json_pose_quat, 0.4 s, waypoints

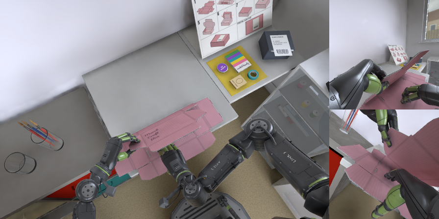R 426 52 -4, 31 0 -95, 95 1 31, 96, tips 15 -12 123, 21 106 124, 4 107 125, -13 107 122, -28 104 102. L 515 124 113, 1 -80 -60, -77 37 -51, 0, tips 15 -39 124, 21 -52 123, 5 -52 124, -13 -51 122, -28 -53 109. Base. Camera 286 116 903, 34 -17 -92, -49 -87 -2
{"right": {"position": [0.426, 0.052, -0.004], "rotation": [0.112, 0.695, 0.702, 0.111], "gripper": 0.096, "thumb": [0.015, -0.012, 0.123], "index": [0.021, 0.106, 0.124], "middle": [0.004, 0.107, 0.125], "ring": [-0.013, 0.107, 0.122], "little": [-0.028, 0.104, 0.102]}, "left": {"position": [0.515, 0.124, 0.113], "rotation": [0.188, 0.383, -0.808, 0.407], "gripper": 0.000, "thumb": [0.015, -0.039, 0.124], "index": [0.021, -0.052, 0.123], "middle": [0.005, -0.052, 0.124], "ring": [-0.013, -0.051, 0.122], "little": [-0.028, -0.053, 0.109]}, "base": [0.000, 0.000, 0.000]}

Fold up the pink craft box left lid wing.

{"right": {"position": [0.425, 0.052, -0.011], "rotation": [0.099, 0.693, 0.708, 0.097], "gripper": 0.089, "index": [0.021, 0.106, 0.125], "middle": [0.005, 0.093, 0.127]}, "left": {"position": [0.491, 0.122, 0.091], "rotation": [0.095, 0.331, -0.824, 0.450], "thumb": [0.018, -0.062, 0.114], "index": [0.020, -0.045, 0.121], "middle": [0.005, -0.044, 0.119], "ring": [-0.012, -0.047, 0.120]}}
